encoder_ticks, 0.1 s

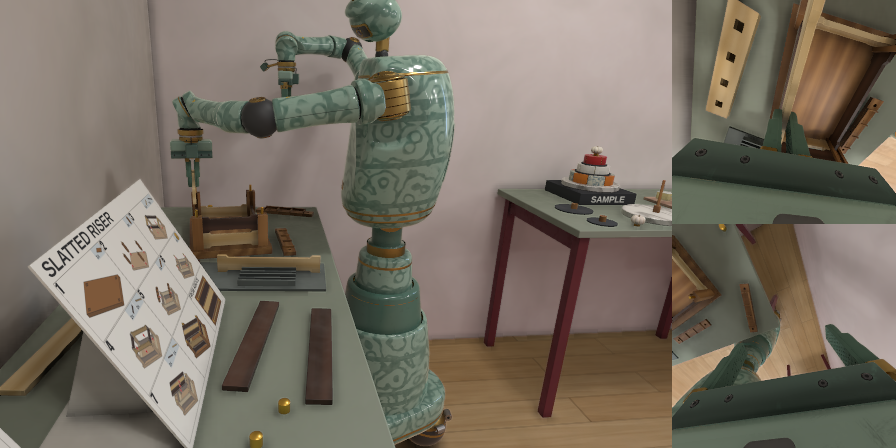R joints 166 63 -147 119 -96 106 -172, 362 -343 372, 0 -1 -100, -1 -100 1, 110. L joints 84 14 -78 60 112 -112 8, 583 110 176, 0 1 -100, -96 -29 0, 7. Torso joints 378. Base. Camera 182 1414 485, -1 -95 -31, -100 0 4
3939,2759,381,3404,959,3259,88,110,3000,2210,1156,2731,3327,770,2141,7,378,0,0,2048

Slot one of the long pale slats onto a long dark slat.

3939,2759,381,3404,959,3259,88,110,2996,2211,1155,2734,3323,775,2141,0,378,0,0,2048
